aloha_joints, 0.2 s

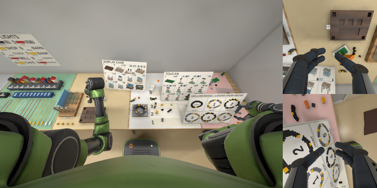R joints 70 23 100 35 -98 132, 320 -691 202, 0 0 -100, -99 15 0, 27, tips 0 -23 146, 12 21 146, -12 21 147. L joints 7 4 124 -42 -109 -122, 451 338 192, 5 2 -100, 8 100 2, 23, tips 0 21 145, 12 -19 146, -12 -20 147. Torso joints 664. Base. Head 0 59. Camera 101 -1 854, 51 0 -86, 0 -100 0
[0.123, 0.065, 2.165, -0.740, -1.904, -2.130, 0.19, 0.000, 0.021, 0.145, 0.012, -0.019, 0.146, -0.012, -0.020, 0.147, 1.220, 0.395, 1.741, 0.609, -1.719, 2.297, 0.21, 0.000, -0.023, 0.146, 0.012, 0.021, 0.146, -0.012, 0.021, 0.147, 0.664, 0.000, 0.000, 0.000, 0.001, 1.030]

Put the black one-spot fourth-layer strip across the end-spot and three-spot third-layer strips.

[0.125, 0.065, 2.163, -0.739, -1.902, -2.130, 0.18, 0.000, 0.022, 0.145, 0.012, -0.020, 0.147, -0.012, -0.020, 0.147, 1.219, 0.394, 1.744, 0.608, -1.720, 2.299, 0.21, 0.000, -0.023, 0.145, 0.012, 0.022, 0.146, -0.012, 0.021, 0.147, 0.664, 0.000, -0.052, 0.002, 0.000, 1.030]
